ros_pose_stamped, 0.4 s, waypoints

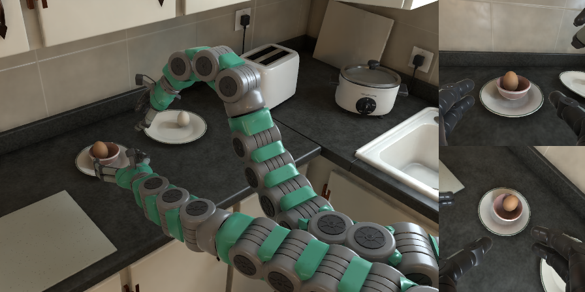R 883 -373 183, 60 4 -80, 39 -89 24, 49, tips 0 -34 145, 12 32 146, -12 33 146. L 897 -274 99, 83 -53 -17, -54 -84 0, 95, tips 0 57 145, 12 -55 146, -12 -56 147. Camera 280 511 837, 31 -76 -57, -91 -41 5
right_pose: {position: {x: 0.8826, y: -0.3733, z: 0.1834}, orientation: {x: 0.920, y: 0.231, z: 0.312, w: 0.055}}
right_gripper: {position: 0.0491}
right_thumb: {thumb_x: 0.0000, thumb_y: -0.0338, thumb_z: 0.1453}
right_index: {index_x: 0.0115, index_y: 0.0321, index_z: 0.1462}
right_middle: {middle_x: -0.0115, middle_y: 0.0326, middle_z: 0.1465}
left_pose: {position: {x: 0.8970, y: -0.2741, z: 0.0991}, orientation: {x: 0.733, y: -0.212, z: 0.620, w: 0.181}}
left_gripper: {position: 0.0954}
left_thumb: {thumb_x: 0.0000, thumb_y: 0.0566, thumb_z: 0.1453}
left_index: {index_x: 0.0115, index_y: -0.0554, index_z: 0.1465}
left_middle: {middle_x: -0.0115, middle_y: -0.0562, middle_z: 0.1465}

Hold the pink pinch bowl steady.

right_pose: {position: {x: 0.8821, y: -0.3740, z: 0.1837}, orientation: {x: 0.920, y: 0.230, z: 0.312, w: 0.056}}
right_gripper: {position: 0.0492}
right_thumb: {thumb_x: 0.0000, thumb_y: -0.0341, thumb_z: 0.1454}
right_index: {index_x: 0.0115, index_y: 0.0323, index_z: 0.1462}
right_middle: {middle_x: -0.0115, middle_y: 0.0328, middle_z: 0.1464}
left_pose: {position: {x: 0.8840, y: -0.2691, z: 0.1192}, orientation: {x: 0.735, y: -0.215, z: 0.617, w: 0.180}}
left_gripper: {position: 0.0958}
left_thumb: {thumb_x: 0.0000, thumb_y: 0.0576, thumb_z: 0.1452}
left_index: {index_x: 0.0115, index_y: -0.0558, index_z: 0.1464}
left_middle: {middle_x: -0.0115, middle_y: -0.0561, middle_z: 0.1463}
